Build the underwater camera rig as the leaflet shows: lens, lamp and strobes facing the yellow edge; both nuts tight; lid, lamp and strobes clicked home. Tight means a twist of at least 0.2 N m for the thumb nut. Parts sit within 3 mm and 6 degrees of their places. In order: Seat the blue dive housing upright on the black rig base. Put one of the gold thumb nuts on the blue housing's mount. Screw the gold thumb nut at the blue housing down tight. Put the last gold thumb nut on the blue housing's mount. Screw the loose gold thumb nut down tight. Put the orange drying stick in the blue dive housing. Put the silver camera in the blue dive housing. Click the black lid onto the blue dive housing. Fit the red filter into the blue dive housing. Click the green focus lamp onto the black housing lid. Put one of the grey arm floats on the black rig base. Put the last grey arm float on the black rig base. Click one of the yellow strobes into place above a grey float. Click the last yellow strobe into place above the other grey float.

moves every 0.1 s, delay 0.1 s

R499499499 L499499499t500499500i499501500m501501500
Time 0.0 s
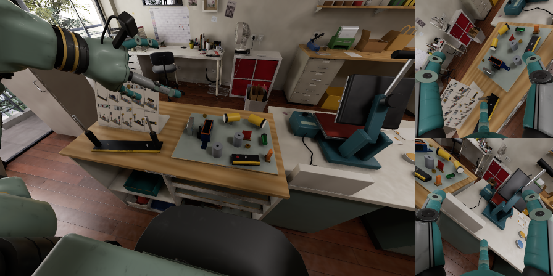C546 R642574286494534594600496507142t500418647i571541647m429541647e616499262 L466537339547554570575517437142t500582647i571459647m429459647e378541303 E512546

L499497499t500491500i492505500m508505500
L499494499t500488500i490506500m510506500
L500493498t500489500i490506500m510505500
L500495498t500492500i491505500m510505500
Lt500494500i490505500m510505500
Lt500495500i490505500m510506500
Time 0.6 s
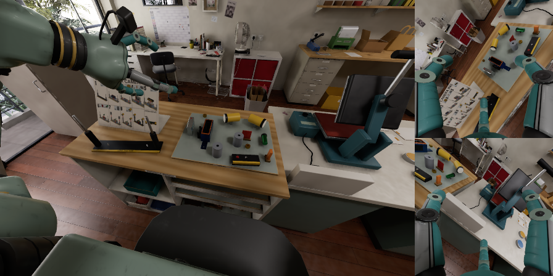C546 R642574286494534594600496507142t500418647i571541647m429541647e616499263 L466536339547554570575517437120t500569647i559466647m441466647e379540303 E512546

Lt500495500i490505500m509506500
Lt500493500i496502500m503502500
Lt500492500i496502500m504502500
Lt500492500i497502500m503502500
L499498498t500499500i493504500m507504500
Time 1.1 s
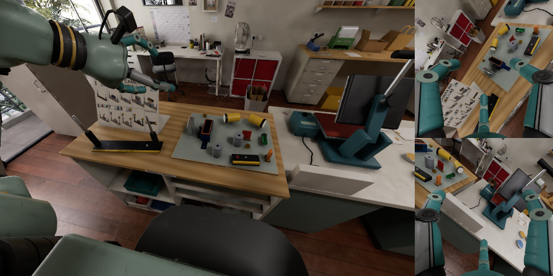C546 R642574286494534594600496507142t500418647i571541647m429541647e616499263 L466536339547554570575517437097t500559647i548472647m452472647e379540303 E512546

Lt500484499i474516495m526515495
Lt500498500i500501500m501500500
L499498498t500499499m495497500
Lt500505500
Li506496500
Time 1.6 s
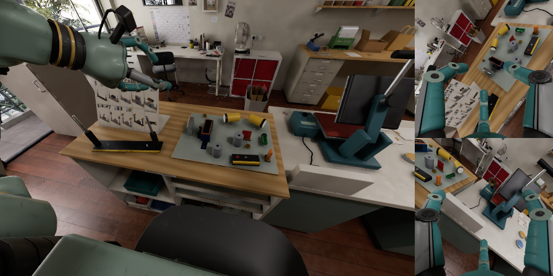C546 R642574286494534594600496507142t500418647i571541647m429541647e616499263 L465536339547554570575517437077t500550647i539478647m461477647e379540303 E512546

hold
R500499498
R501501496500501501500
R504508489501503504500
R506518480502506507500
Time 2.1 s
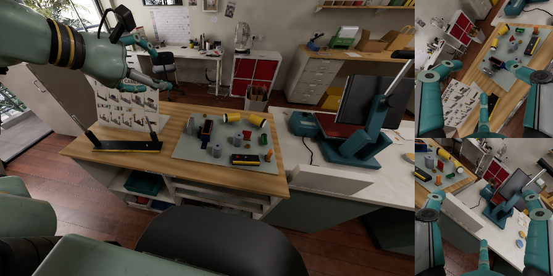C546 R642574285494534594600497507142t500418647i571541647m429541647e616499262 L465536339547554570575517437088t500552647i545474647m456474646e379540303 E512546

R509529470503510511500
R509537463503512513500
R507541459503514515500
R504541459503513515500
R500537463503512513500
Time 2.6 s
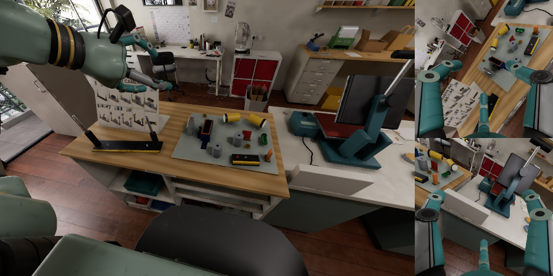C546 R646587273503531595599513493142t500418647i571541647m429541647e628508253 L465536339547554570575517437088t500552647i545474647m456474646e378540303 E512546

R498529471502509510500
R498518481501506507500
R498508490
hold
hold
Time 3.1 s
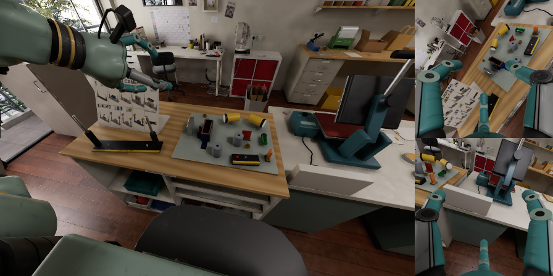C546 R646597264509529595595525483142t500418647i571541647m429541647e637519242 L465536339547554570575517437088t500552647i545474647m456474646e378540303 E512546

R499499499
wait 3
R499498499
R499497498
hold
hold
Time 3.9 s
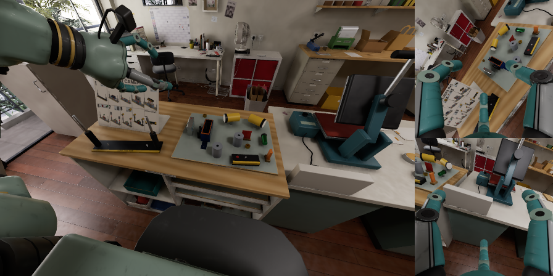C546 R646597264509529595595525483142t500418647i571541647m429541647e637519242 L465536339547554570575517437088t500552647i545474647m456474646e379540303 E512546

hold
hold
B501500495
B503499484
B505498469
B507497454
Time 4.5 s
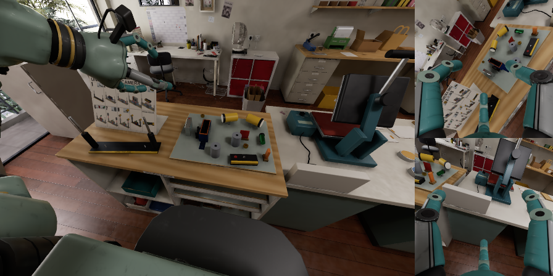C545 R646597264509529595595525483142t500418647i571541647m429541647e637519243 L466536339547554570576517437088t500552647i545474647m456474646e378540302 E512546

B509497441
B511496431
B512496425
B513495422
B513495423
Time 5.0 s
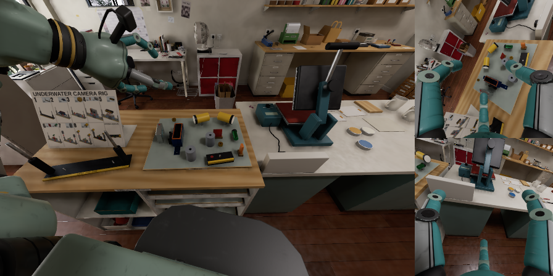C546 R646597263509529595595525483142t500418647i571541647m429541647e636519245 L465536339547554570575517437088t500552647i545474647m456474646e376540299 E512546

B512495426
B510496433
B509497442
R498498498 B507497455
B505498470
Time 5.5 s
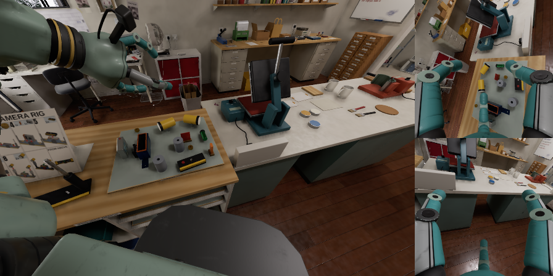C546 R646597263509529595595526483142t500418647i571541647m429541647e636519243 L465536339546554570575517437088t500552647i545474647m456474646e377540300 E512546

B502499485
hold
hold
hold
hold
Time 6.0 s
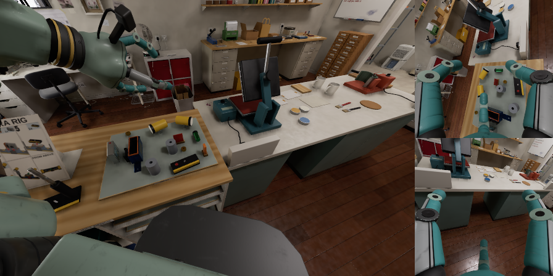C546 R646597263509529595595525483142t500418647i571541647m429541647e637519242 L465536339547554570576517437088t500552647i545474647m456474646e379540303 E512546

hold
hold
E513499
E539497
E574494
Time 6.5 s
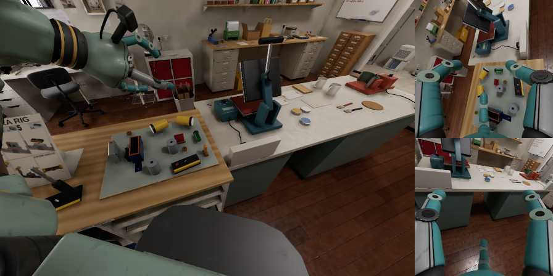C545 R646597261511529595595525481142t500418647i571541647m429541647e637519239 L468536340548554569574517435088t500552647i545474647m456474646e380540305 E513545

E608491
E631489
E639489
E630489
E606491
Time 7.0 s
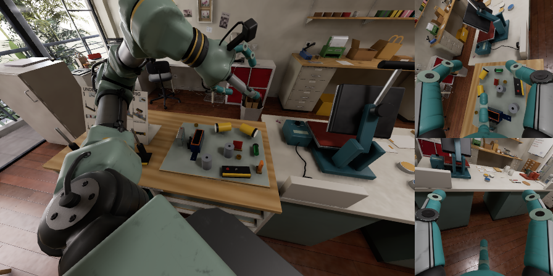C543 R640598177561529574570525433142t500418647i571541647m429541647e621520163 L532537339578554533528517405088t500552647i545474647m456474646e440541358 E545543

E569494
hold
hold
hold
hold
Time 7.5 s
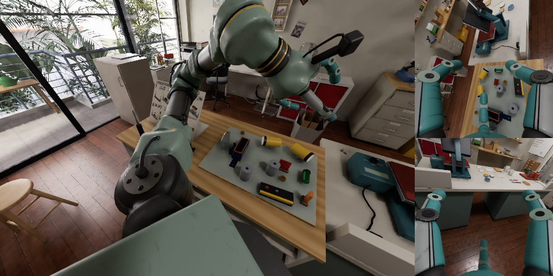C541 R618598137580529552546525415142t500418647i571541647m429541647e595521130 L563537325584554508498517402088t500552647i545474647m456474646e481541370 E563541

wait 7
L500508511499496503500
L502519522499493506500
L504530535498488509500
L505536542498486510500
L506540546498483510500
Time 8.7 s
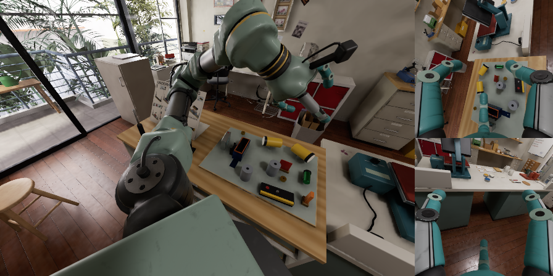C541 R618599137580529552546525415142t500418647i571541647m429541647e595521130 L565542330580558512503516401088t500552647i545474647m456474646e480543370 E563541

L506542547499483510500
L506542547500482510500
L506542547500482509500
L505542547500481509500
L504543546500481508500
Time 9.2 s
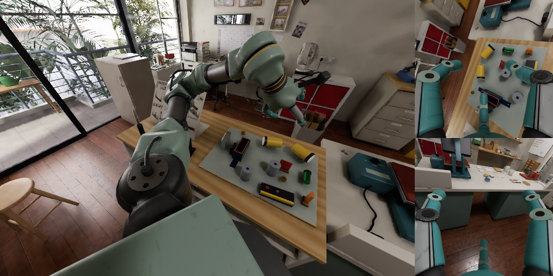C541 R618598137580529552546525415142t500418647i571541647m429541647e595521130 L567560349566569528524516404088t500552647i545474647m456474646e477548370 E563541

L500545543498481508500
L497546540496481508500
L491547536492482509500
L486546531489483509500
L481545525485484509500
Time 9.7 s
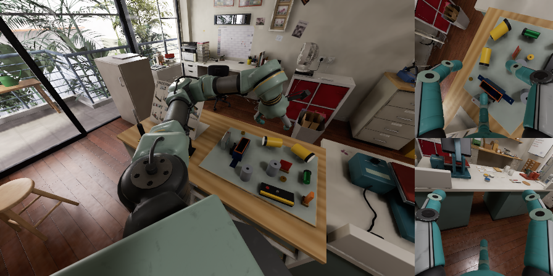C541 R617598137580529552546525415142t500418647i571541647m429541647e595521130 L567579367548578540546516413088t500552647i545474647m456474646e477554371 E563541

L477543519483484508500
L475542515482485509500
L474540513482485509500
L474540512482485510500
L474540512482485510500
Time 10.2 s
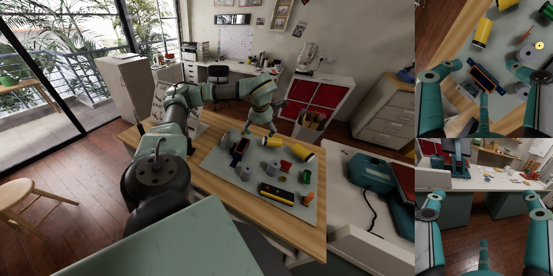C541 R617598136580529552546525415142t500418647i571541647m429541647e595521130 L558597376529591529563504423088t500552647i545474647m456474646e473558370 E563541

L474541512483485511500
L474540512484485511500
L476538511485485511500
L478535510487486511500
L482529508489488509500
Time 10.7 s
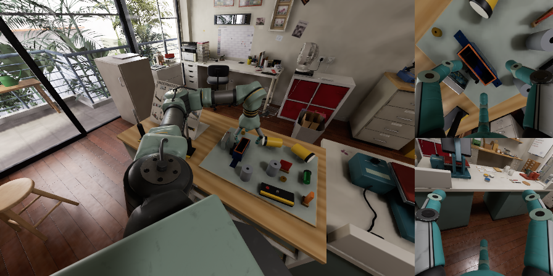C541 R617598137580529552546525415142t500418647i571541647m429541647e595521130 L547614380511599510578498438088t500552647i545474647m456474646e471562370 E563541

L485522506492491508500
L490513504
hold
L498501500
hold
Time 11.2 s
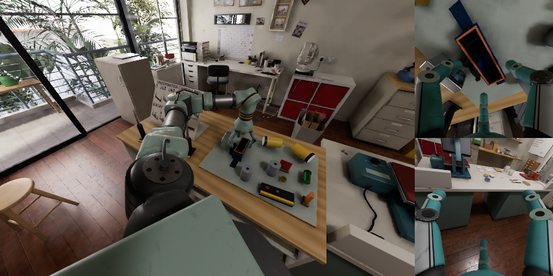C541 R617598136580529552546525415142t500418647i571541647m429541647e595521130 L542624382500600500585500448088t500552647i545474647m456474646e472565370 E563541

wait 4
L500498499
hold
hold
L500509500
L500519501
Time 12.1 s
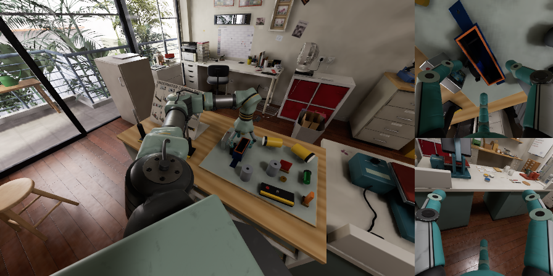C541 R617598136580529552546525415142t500418647i571541647m429541647e595521130 L542624382500600500585500448088t500552647i545474647m456474646e473565370 E563541

L500527501
L500525501
L500517500
hold
hold
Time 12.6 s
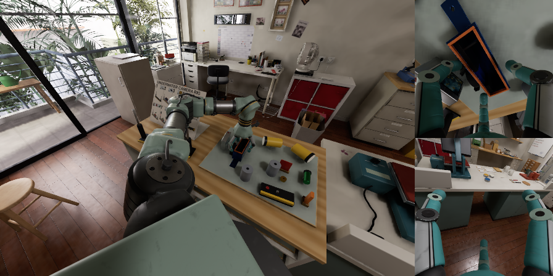C541 R617598136580529552546525415142t500418647i571541647m429541647e595521130 L542632383500600500585500448088t500552647i545474647m456474646e473568369 E563541

hold
Lt500496500i497502500m504502500
Lt500488500i490506500m510506500
Lt500488500i490506500m510506500
Lt500488500i490506500m510506500
L499499499t500499500i499501500m501501500
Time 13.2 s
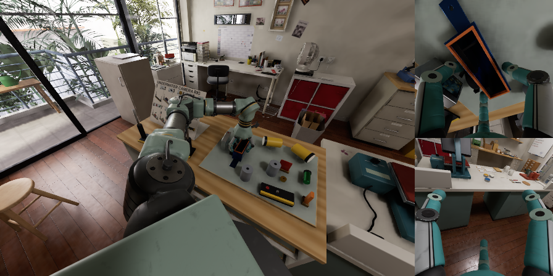C541 R617598136580529552546525415142t500418647i571541647m429541647e595521130 L542633383500600500585500448072t500543647i539477647m462478647e473569369 E563541

Lt500495499i495504499m505504499
Lt500489497i489508497m511508497
Lt500486496i485511495m515511495
Lm512510496
Lt500482496i489512497m513512496
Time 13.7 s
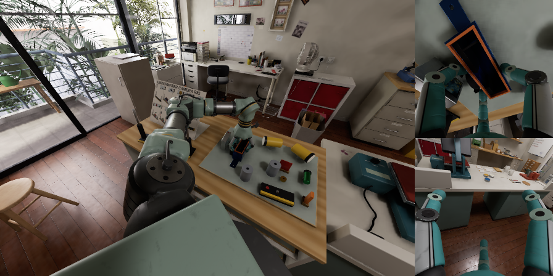C541 R617598136580529552546525415142t500418647i571541647m429541647e595521130 L542633382500600500585500448061t500541647i531479646m469479646e473569369 E563541

L499496500i491511497m511512496
L497483499500499500500t500483496i492512497m510513496
L494467497500497500500
L486449493500492500500i493512497m507513497
L478440488500487500500
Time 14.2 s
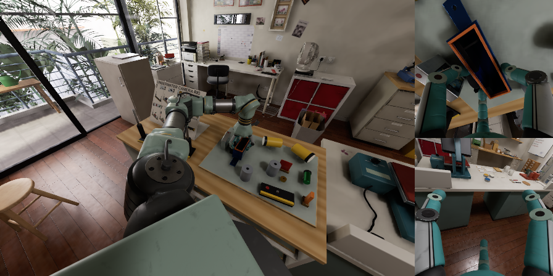C541 R617598136580529552546525415142t500418647i571541647m429541647e595521129 L541628382500600500586500449058t500542647i528481646m472480645e473567369 E563541

L472434484500484500500i495513497m506514497
L470433482500482500500
L469433482500482500500
L469435483500481500500i496512497m505514497
L466436484500481500500
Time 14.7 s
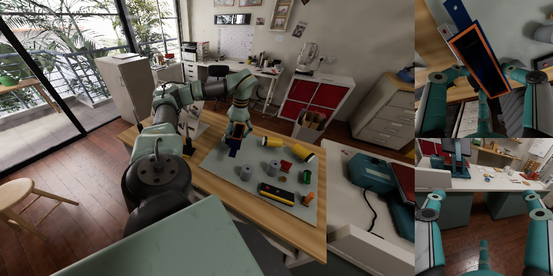C541 R617598136580529552546525415142t500418647i571541647m429541647e595521129 L531602376500600500595500470058t500542647i529481646m472481645e463558369 E563541

L463438486500480500500i497512498m504515497
L456443491500480500500
L451451496500480500500i498513498m503514497
L457466500500483500500
L468479502499488500500
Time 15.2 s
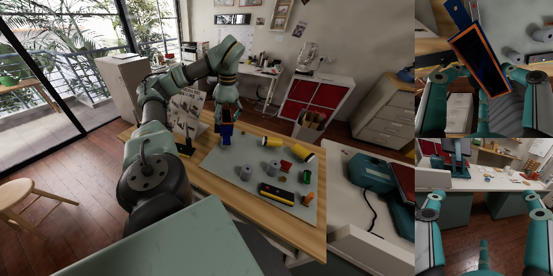C541 R617598137580529552546525415142t500418647i571541647m429541647e595521130 L514579372500600500600500498058t500543647i529482646m471482646e452551367 E563541

L478489504499492500500
L483493504500495500500
L487495503501496500500
L490496501501497500500
L493497500
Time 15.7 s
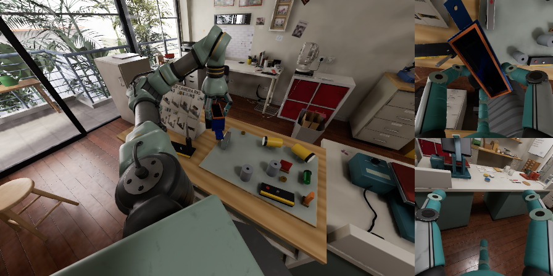C541 R618598137580529552546525415142t500418647i571541647m429541647e595521130 L506576374500600500600500509058t500543647i529482646m471482646e445551364 E563541

hold
hold
hold
hold
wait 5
L491504512500495500500
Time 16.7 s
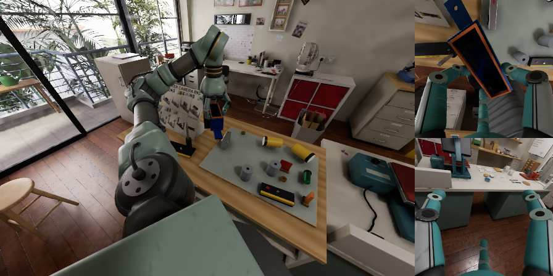C541 R618598137580529552546525415142t500418647i571541647m429541647e595521130 L505576374501600500600500510058t500543647i529482646m471482646e444551363 E563541

L482510525500491500500
L471518540500485500500e483509493
Re501501501 L465522548500483500500e482511492
L462525553500481500500e485510492
L461525555501480500500e487506495
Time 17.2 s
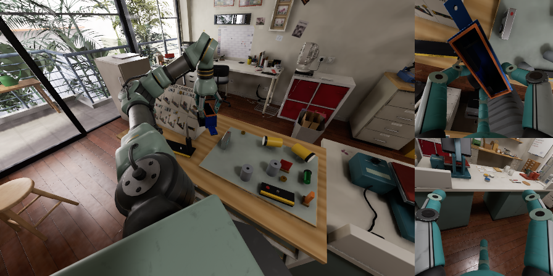C541 R618598136580529552546525415142t500418647i571541647m429541647e595520130 L496582387500600499597500525058t500543647i529482646m471482646e439553361 E563541

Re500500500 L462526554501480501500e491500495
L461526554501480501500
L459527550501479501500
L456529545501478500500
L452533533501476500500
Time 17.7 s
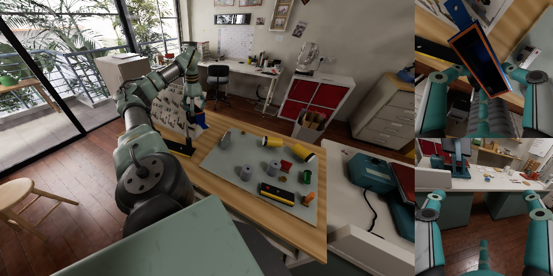C541 R618598137580529552546525415142t500418647i571541647m429541647e595521129 L480594409500600499586501552058t500543647i529482646m471482646e436554359 E563541

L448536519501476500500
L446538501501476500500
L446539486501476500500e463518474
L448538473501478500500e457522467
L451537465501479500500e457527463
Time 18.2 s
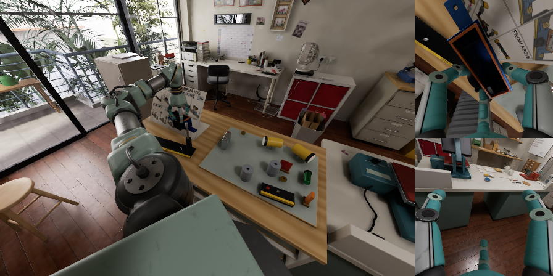C541 R618598136580529552546525415142t500418647i571541647m429541647e595521129 L459610413500600499563501578058t500543647i529482646m471482645e427558354 E563541

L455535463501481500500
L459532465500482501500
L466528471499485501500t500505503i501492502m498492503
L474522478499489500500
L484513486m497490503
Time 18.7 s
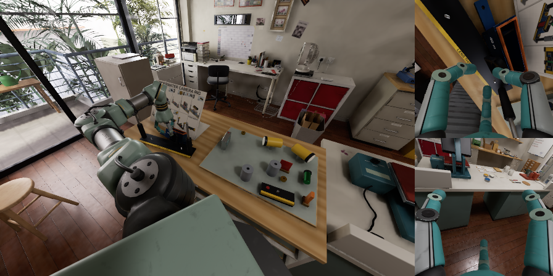C541 R618598137580529552546525415142t500418647i571541647m429541647e596521130 L442624400500600500541501591042t500529645i528489645m473490645e412567339 E563541

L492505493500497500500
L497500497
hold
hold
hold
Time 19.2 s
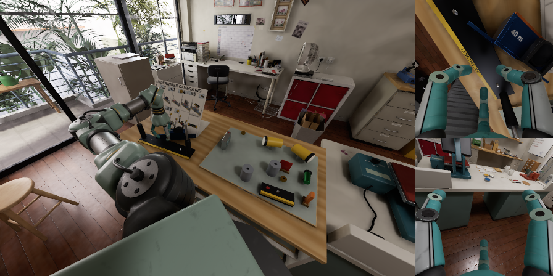C541 R618598137580529552546525415142t500418647i571541647m429541647e596521130 L440626398500600499538501593051t500534647i529483646m471483646e409569336 E563541

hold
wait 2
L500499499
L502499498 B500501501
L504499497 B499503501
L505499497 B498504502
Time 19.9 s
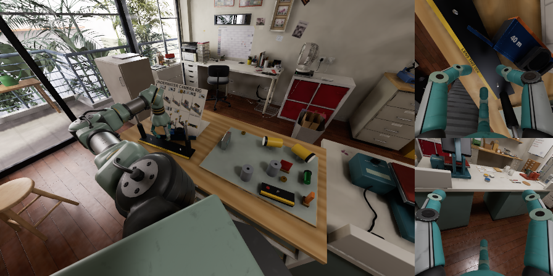C541 R618598137580529552546525415142t500418647i571541647m429541647e596521130 L440626398500600499538501593051t500534647i529483646m471483646e409569336 E563541

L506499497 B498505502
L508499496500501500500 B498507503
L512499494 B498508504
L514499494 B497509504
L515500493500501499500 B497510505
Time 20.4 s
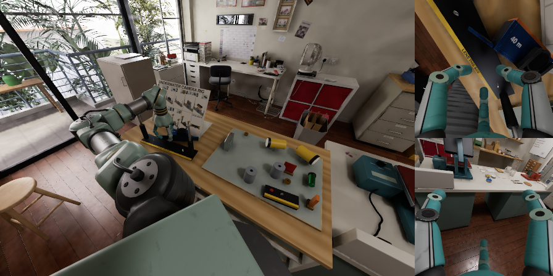C541 R618598137580529552546525415142t500418647i571541647m429541647e596521130 L444626396499600499539501592051t500534647i529483646m471483646e410569336 E563541

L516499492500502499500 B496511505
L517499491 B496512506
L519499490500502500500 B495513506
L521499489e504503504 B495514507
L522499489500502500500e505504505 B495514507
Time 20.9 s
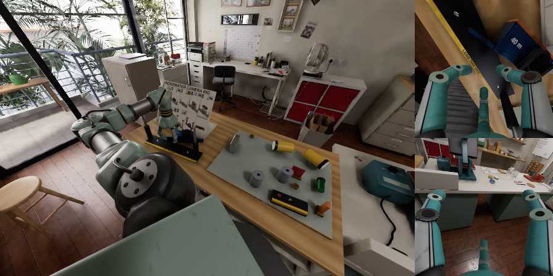C541 R618598137580529552546525415142t500418647i571541647m429541647e596521129 L451626393500600499541501591051t500534647i529483646m471483646e411569336 E563541

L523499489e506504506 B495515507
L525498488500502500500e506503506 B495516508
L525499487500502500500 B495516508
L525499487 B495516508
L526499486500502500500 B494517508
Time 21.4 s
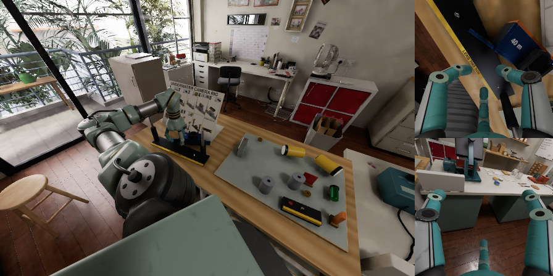C541 R618598137580529552546525415142t500418647i571541647m429541647e596521129 L461626388499600500543501590051t500534647i529483646m471483646e413571338 E563541

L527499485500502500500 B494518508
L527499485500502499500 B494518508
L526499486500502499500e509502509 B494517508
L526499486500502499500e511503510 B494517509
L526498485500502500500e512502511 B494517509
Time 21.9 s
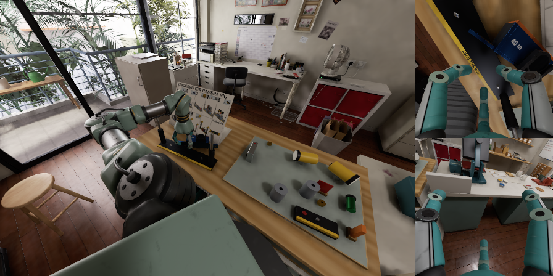C541 R618598137580529552546525415142t500418647i571541647m429541647e596521129 L472627383500600500545500589051t500534647i529483646m471483646e416571342 E563541

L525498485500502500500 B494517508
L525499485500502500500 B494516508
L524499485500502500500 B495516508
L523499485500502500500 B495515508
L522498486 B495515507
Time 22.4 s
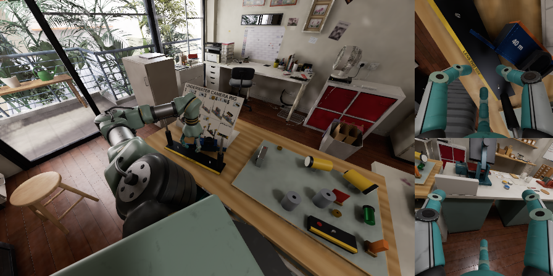C541 R618598137580529552546525415142t500418647i571541647m429541647e596521129 L483627377499600500548501588051t500534647i529483646m471483646e421571346 E563541

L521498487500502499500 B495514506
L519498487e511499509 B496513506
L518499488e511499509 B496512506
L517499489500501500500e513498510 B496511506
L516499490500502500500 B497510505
